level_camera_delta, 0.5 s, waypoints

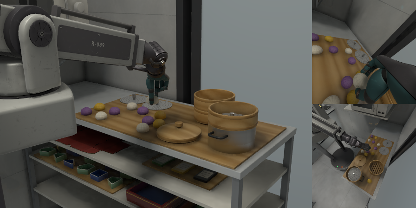R -22 405 1321, -7 99 9, 15 -8 99, 40, tips 15 18 122, 24 74 123, 6 73 123, -8 31 76, -18 32 69. Base. Camera 523, -1 31 95, 100 2 0

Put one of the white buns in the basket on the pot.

R603465433500488499497t500502500i500499500m500499500r500500500l501501501 B500500500
